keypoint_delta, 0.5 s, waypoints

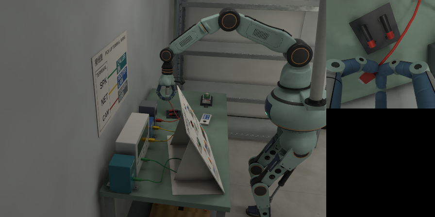R 26 722 1566, -1 99 -13, -82 -9 -57, 2, tips 0 -13 133, 3 2 131, -8 6 131. Base. Camera 797, 1 44 90, 100 -1 0

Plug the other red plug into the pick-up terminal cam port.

R530462456438496512452492510t500504498i497498498m503497498 B500500500
